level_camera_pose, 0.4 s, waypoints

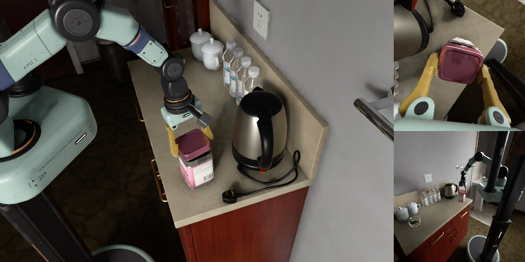R -61 591 566, 12 99 -4, -89 9 -45, 81. Camera 727, -6 70 71, 100 8 0
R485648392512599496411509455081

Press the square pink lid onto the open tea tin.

R486649391512599496411509454071
